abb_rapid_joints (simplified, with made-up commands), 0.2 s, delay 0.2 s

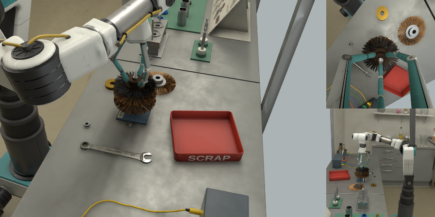R joints 105 23 -86 98 -80 96 -129, 466 23 139, 0 0 -100, 91 41 0, 34, tips 0 -23 199, 19 12 199, -21 12 199. Torso joints 286. Base. Camera 764 -742 767, -19 72 -67, 95 32 7
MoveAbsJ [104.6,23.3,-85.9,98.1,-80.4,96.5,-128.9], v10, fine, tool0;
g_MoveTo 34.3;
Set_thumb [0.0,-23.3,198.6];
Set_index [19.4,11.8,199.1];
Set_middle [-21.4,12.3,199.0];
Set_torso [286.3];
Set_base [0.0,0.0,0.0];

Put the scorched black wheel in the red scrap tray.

MoveAbsJ [105.8,23.1,-85.0,97.5,-79.1,97.7,-128.9], v50, fine, tool0;
g_MoveTo 18.1;
Set_thumb [0.0,-10.9,195.5];
Set_index [3.2,1.7,194.0];
Set_middle [-5.1,3.1,193.9];
Set_base [0.1,0.1,0.0];
